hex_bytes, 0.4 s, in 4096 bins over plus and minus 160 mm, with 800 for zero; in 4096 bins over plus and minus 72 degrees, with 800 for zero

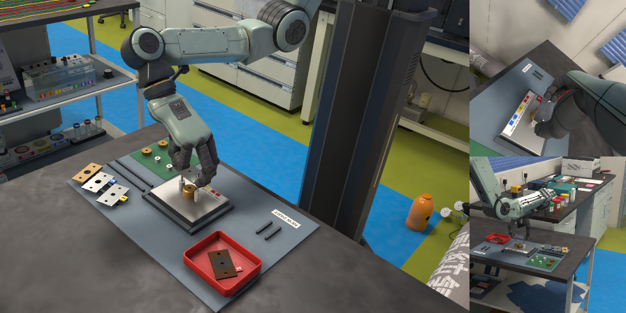R -54 542 749, 0 100 0, 73 0 -68, 63, tips 20 14 149, 31 96 150, 9 97 150, -14 52 67. Base. Camera 641, 4 56 83, 100 -8 0

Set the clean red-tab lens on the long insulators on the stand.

8077FD94E800800800940800800800800800800800800800800800800800800800
